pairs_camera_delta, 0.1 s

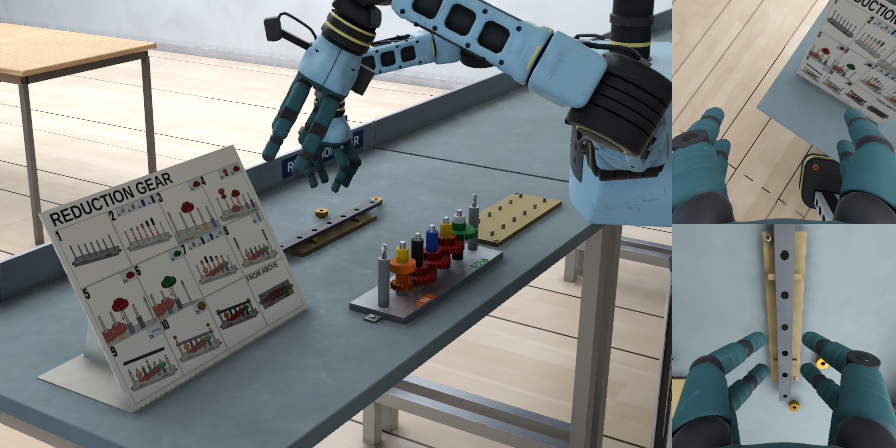R -12 -85 2082, 1 94 34, -83 -18 53, 34, tips 19 -25 131, 19 25 131, -19 25 131, -19 -24 131. L -55 -97 1258, -47 83 31, 3 -34 94, 112, tips 19 66 131, 19 -66 131, -19 -66 131, -19 66 131. Base. Camera 733, 0 -94 -34

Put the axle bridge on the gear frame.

R: position x=+0 y=+5 z=+1 rotation rx=+0.0 ry=-0.1 rz=+0.0 grip=+1 thumb thumb_x=+0 thumb_y=+0 thumb_z=+0 index index_x=+0 index_y=+1 index_z=+0 middle middle_x=+0 middle_y=+0 middle_z=+0 ring ring_x=+0 ring_y=+0 ring_z=+0 | base forward=+0 left=+0 turn_left=+0.0
